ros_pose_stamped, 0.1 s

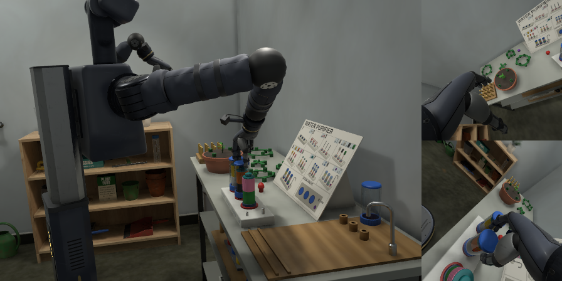R 466 -110 166, 0 0 -100, 23 97 0, 59, tips 15 9 124, 23 84 125, 6 84 125, -10 40 66, -22 39 60. L 403 378 427, 0 0 -100, -98 18 0, 96, tips 15 12 123, 21 -106 124, 4 -106 125, -13 -107 122, -28 -104 102. Base. Camera -261 -1140 502, 50 85 -20, 86 -51 -5
right_pose: {position: {x: 0.4655, y: -0.1096, z: 0.1660}, orientation: {x: -0.118, y: -0.993, z: 0.002, w: 0.000}}
right_gripper: {position: 0.0592}
right_thumb: {thumb_x: 0.0152, thumb_y: 0.0095, thumb_z: 0.1244}
right_index: {index_x: 0.0234, index_y: 0.0835, index_z: 0.1253}
right_middle: {middle_x: 0.0062, middle_y: 0.0838, middle_z: 0.1254}
right_ring: {ring_x: -0.0100, ring_y: 0.0398, ring_z: 0.0662}
right_little: {little_x: -0.0216, little_y: 0.0390, little_z: 0.0598}
left_pose: {position: {x: 0.4031, y: 0.3775, z: 0.4271}, orientation: {x: -0.641, y: 0.767, z: 0.001, w: 0.001}}
left_gripper: {position: 0.0960}
left_thumb: {thumb_x: 0.0151, thumb_y: 0.0120, thumb_z: 0.1231}
left_index: {index_x: 0.0211, index_y: -0.1057, index_z: 0.1242}
left_middle: {middle_x: 0.0040, middle_y: -0.1062, middle_z: 0.1253}
left_ring: {ring_x: -0.0125, ring_y: -0.1069, ring_z: 0.1215}
left_little: {little_x: -0.0281, little_y: -0.1044, little_z: 0.1022}
base: {forward: 0.0000, left: 0.0000, turn_left: 0.000}

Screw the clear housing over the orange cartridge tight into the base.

right_pose: {position: {x: 0.4651, y: -0.1086, z: 0.1658}, orientation: {x: 0.053, y: -0.999, z: 0.002, w: 0.000}}
right_gripper: {position: 0.0588}
right_thumb: {thumb_x: 0.0150, thumb_y: 0.0096, thumb_z: 0.1244}
right_index: {index_x: 0.0233, index_y: 0.0833, index_z: 0.1253}
right_middle: {middle_x: 0.0062, middle_y: 0.0840, middle_z: 0.1254}
right_ring: {ring_x: -0.0100, ring_y: 0.0399, ring_z: 0.0664}
right_little: {little_x: -0.0213, little_y: 0.0390, little_z: 0.0598}
left_pose: {position: {x: 0.4034, y: 0.3784, z: 0.4268}, orientation: {x: -0.641, y: 0.767, z: 0.001, w: 0.001}}
